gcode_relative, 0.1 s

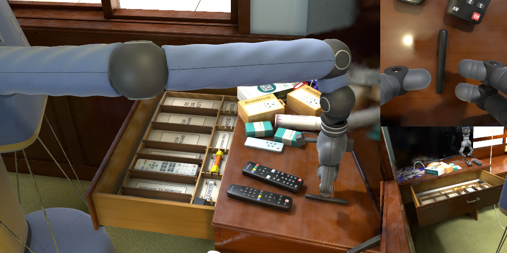R 966 -501 905, 1 -1 -100, 38 93 0, 28, tips 0 -26 158, 15 25 160, -15 25 160. Base. Camera 589 -1397 1823, 4 79 -61, 99 -9 -7

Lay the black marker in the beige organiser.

G91 G1 X-0.9 Y-0.1 Z-1.9 A0.0 B0.0 C0.0 S28.4
